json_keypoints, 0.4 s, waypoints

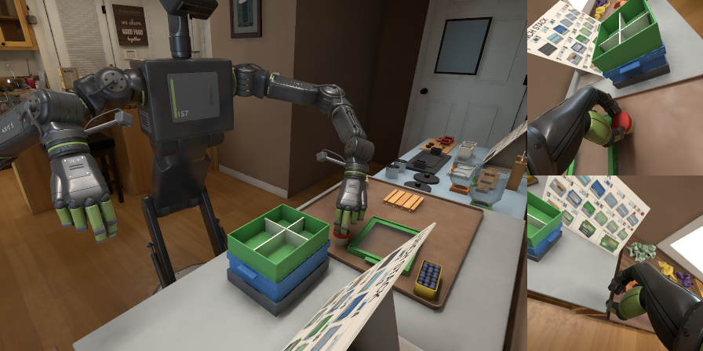R 444 -352 214, -6 1 -100, 100 1 -6, 16, tips 15 31 124, 24 62 125, 6 63 125, -10 40 66, -21 39 60. L 550 206 57, 0 0 -100, -54 84 0, 25, tips 16 -27 124, 23 -67 125, 6 -67 124, -10 -42 58, -21 -41 52. Base. Camera 966 -382 512, -73 55 -40, 60 80 0
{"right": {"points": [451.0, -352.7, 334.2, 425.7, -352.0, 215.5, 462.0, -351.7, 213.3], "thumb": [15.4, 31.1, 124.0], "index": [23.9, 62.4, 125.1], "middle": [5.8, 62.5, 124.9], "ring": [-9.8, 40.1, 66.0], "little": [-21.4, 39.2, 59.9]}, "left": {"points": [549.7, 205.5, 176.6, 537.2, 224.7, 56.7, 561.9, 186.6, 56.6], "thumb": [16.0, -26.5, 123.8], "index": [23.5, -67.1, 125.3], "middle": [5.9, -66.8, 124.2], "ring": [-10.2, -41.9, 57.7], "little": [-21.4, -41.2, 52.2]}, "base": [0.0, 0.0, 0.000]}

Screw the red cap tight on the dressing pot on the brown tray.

{"right": {"points": [451.4, -352.3, 334.0, 426.1, -351.7, 215.2, 462.5, -351.4, 213.1], "index": [23.3, 62.8, 124.7], "middle": [5.8, 62.5, 125.0], "ring": [-9.8, 40.1, 66.2], "little": [-20.8, 39.0, 59.5]}, "left": {"points": [549.0, 205.7, 204.0, 533.6, 229.2, 84.2, 562.9, 183.5, 83.8], "thumb": [14.9, -22.5, 124.4], "index": [23.6, -71.3, 125.3], "middle": [6.0, -71.4, 125.1], "ring": [-10.1, -40.7, 64.4], "little": [-20.4, -39.2, 56.8]}, "base": [-0.1, 0.0, 0.000]}
